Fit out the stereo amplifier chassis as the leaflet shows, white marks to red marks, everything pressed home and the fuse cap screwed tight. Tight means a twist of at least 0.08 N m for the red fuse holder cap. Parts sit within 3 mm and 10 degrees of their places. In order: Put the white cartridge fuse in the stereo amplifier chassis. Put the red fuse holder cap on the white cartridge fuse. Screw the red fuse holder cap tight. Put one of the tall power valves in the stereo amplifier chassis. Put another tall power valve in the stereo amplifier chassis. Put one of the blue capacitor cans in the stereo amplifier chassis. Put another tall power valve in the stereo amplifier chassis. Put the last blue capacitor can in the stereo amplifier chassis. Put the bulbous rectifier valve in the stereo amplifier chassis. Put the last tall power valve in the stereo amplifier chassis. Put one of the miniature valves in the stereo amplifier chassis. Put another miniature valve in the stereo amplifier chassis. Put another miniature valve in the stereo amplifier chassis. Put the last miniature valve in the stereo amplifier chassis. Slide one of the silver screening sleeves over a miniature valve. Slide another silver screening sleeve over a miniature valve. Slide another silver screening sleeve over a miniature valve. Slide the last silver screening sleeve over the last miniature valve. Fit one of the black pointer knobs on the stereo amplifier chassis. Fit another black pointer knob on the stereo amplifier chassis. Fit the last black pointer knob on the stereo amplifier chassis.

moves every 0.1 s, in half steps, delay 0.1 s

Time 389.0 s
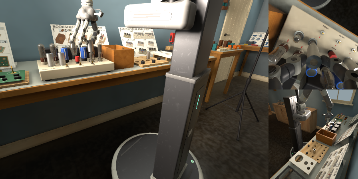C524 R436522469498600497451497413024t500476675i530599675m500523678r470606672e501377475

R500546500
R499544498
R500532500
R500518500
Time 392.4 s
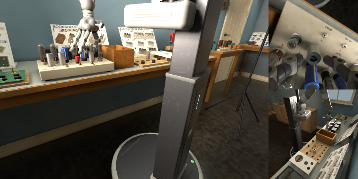C524 R435532469498600497451496413046t500465675i530607670m500534678r470613667e493383479

R502402499t500497500i500514490r500509492
R503396501i500510492r500509493
R507400508i500506495
R531430530499502498500e561470474
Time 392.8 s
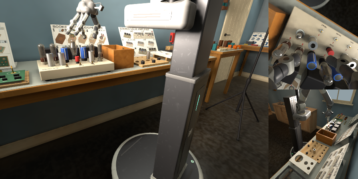C524 R436510469497600497451496413055t500460675i530621660m500538678r470623659e507373471

R557466553499504498500i500504496e557480488
R573498569
R576514572499504498500
R578522572499504498500i500504496
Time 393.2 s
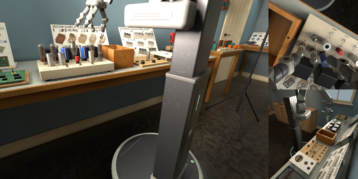C524 R449504481498600497449496414055t500460675i530622660m500539678r470625657e519368467

R576522572499504498500
R578522574501504497500
R578520572
R577520570502504499500
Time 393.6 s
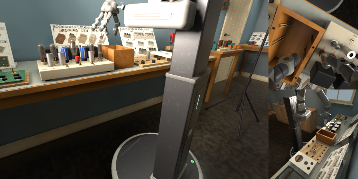C524 R465509497498600497447497415055t500460675i530622660m500539678r470624657e527368470

R575520570
R576522572501504497500
R576522572501504497500
R576520572502504499500
